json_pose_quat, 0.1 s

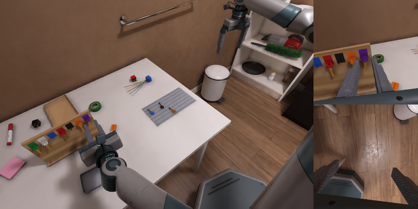R 688 -209 164, 0 0 -100, 0 -100 0, 128. L 488 597 141, 95 22 -22, 22 -97 -2, 29. Base. Camera 46 458 655, 64 -20 -74, -37 -93 -6
{"right": {"position": [0.688, -0.209, 0.164], "rotation": [0.001, 1.000, 0.000, -0.001], "gripper": 0.128}, "left": {"position": [0.488, 0.597, 0.141], "rotation": [0.080, -0.777, -0.081, -0.619], "gripper": 0.029}, "base": [0.000, 0.000, 0.000]}

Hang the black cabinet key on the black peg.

{"left": {"position": [0.475, 0.580, 0.145], "rotation": [0.077, -0.779, 0.023, -0.621]}}
